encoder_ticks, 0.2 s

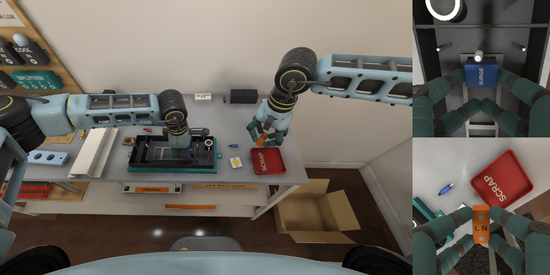R joints 109 50 -110 117 -81 79 9, 417 -171 951, 0 0 -100, -58 -82 0, 15, tips 19 -16 130, 19 15 130, -19 15 130, -19 -16 130. L joints 83 33 -100 105 -101 76 -108, 436 79 844, 4 -2 -100, -100 3 -4, 28, tips 19 22 131, 19 -22 131, -19 -7 126, -19 6 126. Torso joints 679. Base. Head 0 55. Camera 126 0 1368, 57 0 -82, 0 -100 0
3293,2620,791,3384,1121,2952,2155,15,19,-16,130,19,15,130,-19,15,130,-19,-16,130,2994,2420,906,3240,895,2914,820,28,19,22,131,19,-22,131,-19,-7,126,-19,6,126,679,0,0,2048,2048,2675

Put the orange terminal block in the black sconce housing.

3293,2620,791,3384,1121,2952,2155,0,19,-8,127,19,2,125,-19,2,125,-19,-2,124,2988,2413,901,3230,889,2910,815,13,19,10,127,19,-1,123,-19,-3,124,-19,1,124,679,0,0,2048,2049,2674
